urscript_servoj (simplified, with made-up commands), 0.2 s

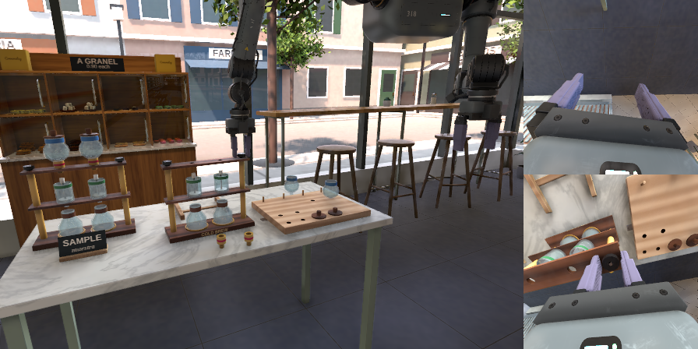R joints -10 98 -80 89 1 8 85, 46 -670 983, 0 0 -100, -12 99 0, 36. L joints 9 -7 -39 89 -1 -101 41, 389 -50 1032, 0 0 -100, 0 100 0, 94. Torso joints 688. Base. Camera 1110 -818 1181, -95 20 -25, 21 98 -2
right: servoj([-0.1774, 1.7037, -1.4041, 1.5552, 0.0123, 0.1459, 1.4779])
right: rq_move(157)
left: servoj([0.1500, -0.1288, -0.6885, 1.5597, -0.0166, -1.7572, 0.7149])
left: rq_move(0)
set_torso([0.688])
set_base([0.000, 0.000, 0.0000])

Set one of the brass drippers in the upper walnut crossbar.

right: servoj([-0.1793, 1.7568, -1.4123, 1.6023, 0.0239, 0.1506, 1.4867])
right: rq_move(130)
left: servoj([0.1507, -0.1298, -0.6889, 1.5583, -0.0164, -1.7565, 0.7152])
set_base([0.000, 0.000, 0.0005])
